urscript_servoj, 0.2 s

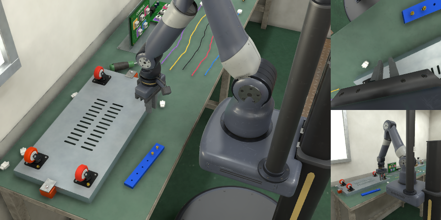R joints -2 36 115 -1 29 14, 388 8 39, 0 0 -100, 21 98 0, 18. Torso joints 582. Base. Camera -57 944 1049, 27 -66 -70, -92 -39 0
servoj([-0.0264, 0.6260, 2.0054, -0.0091, 0.5079, 0.2431])
rq_move(214)
set_torso([0.582])
set_base([0.000, 0.000, 0.0000])

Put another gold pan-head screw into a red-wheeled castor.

servoj([-0.1786, 0.6065, 2.0540, -0.0003, 0.4788, 0.3875])
set_base([0.000, 0.000, -0.0001])
